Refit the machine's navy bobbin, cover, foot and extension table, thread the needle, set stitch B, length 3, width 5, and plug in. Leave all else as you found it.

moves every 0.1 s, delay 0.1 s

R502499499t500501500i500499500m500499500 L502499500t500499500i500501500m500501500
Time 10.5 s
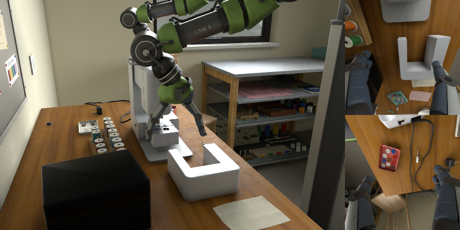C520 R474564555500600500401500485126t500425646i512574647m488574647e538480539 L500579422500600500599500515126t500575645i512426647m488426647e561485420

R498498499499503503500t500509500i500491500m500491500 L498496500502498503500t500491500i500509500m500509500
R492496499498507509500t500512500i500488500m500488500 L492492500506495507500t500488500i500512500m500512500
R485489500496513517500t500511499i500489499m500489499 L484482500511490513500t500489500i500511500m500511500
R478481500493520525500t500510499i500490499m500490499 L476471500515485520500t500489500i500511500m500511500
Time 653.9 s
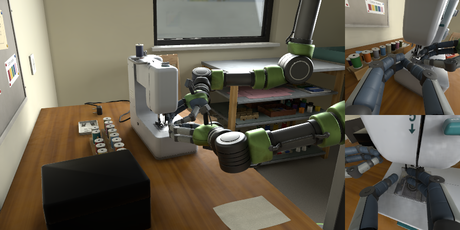C520 R499586463432542441434500576018t500482645i512517647m488517647e612551506 L499584441421508561561500579000t500505645i512496647m488496647e613549396

R504500502493500509500t500503499i500497499m500497499
R505501502491500511500t500503500i500497500m500497500
R504500502491500510500t500503499i500497499m500497499
R503500502492500509500t500502500i500498500m500498500
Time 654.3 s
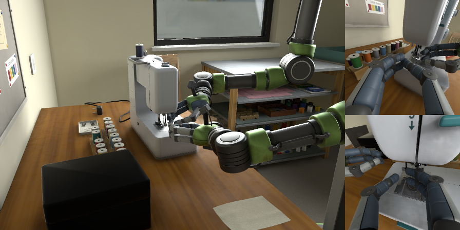C520 R500586464429533438434500575012t500485645i512514646m488514647e613551506 L499583441421508561561500579000t500505645i512496647m488496647e613549396

R503500502492500509500m500498499
R502500502494501507500t500502500i500498500m500498500
R502500503495501506500t500501500i500499500m500499500
R501499503496500505500t500504498i500497499m500497499
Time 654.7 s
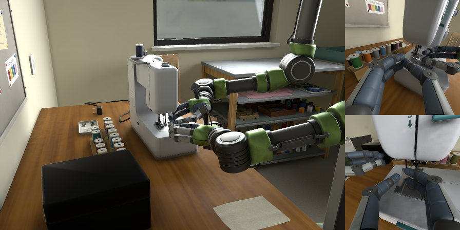C520 R501586464426521436435500576008t500487645i512512646m488512646e613551506 L499584441421508561561500579000t500505645i512496647m488496647e613549396

R501499503497500504500t500504501i500496501m500496501
R500499504t500503501
R499499504t500502501i500496500m500497500
Rt500504501i500495500m500495500
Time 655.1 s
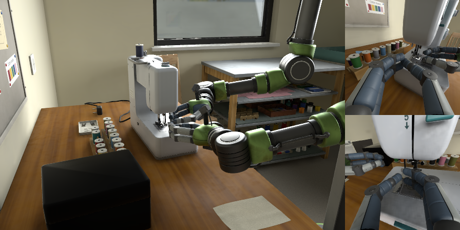C520 R501586465425516436435500576001t500490645i512509647m488509647e613551506 L499584441421508561561500579000t500505645i512496647m488496647e613549396

Rt500502499i500497499m500497499
Rt500506497i500495498m500495498
Rt500509496i500493497m500493497
hold
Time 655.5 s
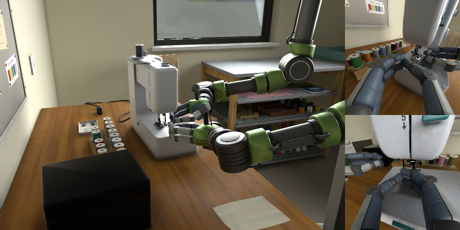C520 R500586466425516436435500576000t500495644i512504646m488505646e613551506 L499584441421508561561500579000t500505645i512496647m488496647e613549396

hold
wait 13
R503497502497499498500
R505495503494498495500
R507494504492498493500
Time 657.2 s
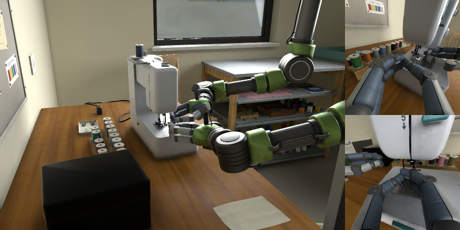C520 R500586466425516435435500576000t500496644i512504646m488504646e613551506 L499584441421508561561500579000t500505645i512496647m488496647e613549396

R508493504490497491500
R506492503489497489500
R505492503487497486500
R503492502485497484500
